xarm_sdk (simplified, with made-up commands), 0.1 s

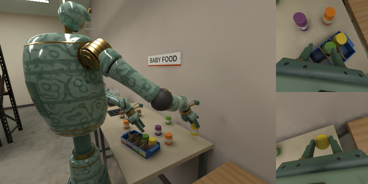R 547 -452 980, 52 -25 -82, -44 -90 0, 46. L 334 -186 958, 33 -45 -83, -80 -60 1, 58. Base. Camera -264 -731 1388, 71 68 -21, 68 -73 -5
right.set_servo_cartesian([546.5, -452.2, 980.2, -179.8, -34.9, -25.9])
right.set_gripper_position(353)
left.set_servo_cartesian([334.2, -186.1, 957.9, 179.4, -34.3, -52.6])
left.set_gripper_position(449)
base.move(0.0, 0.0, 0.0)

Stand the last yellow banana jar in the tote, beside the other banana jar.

right.set_servo_cartesian([508.8, -429.5, 1007.7, -179.8, -34.9, -29.9])
right.set_gripper_position(277)
left.set_servo_cartesian([360.8, -139.0, 962.5, 179.4, -33.6, -46.6])
left.set_gripper_position(499)
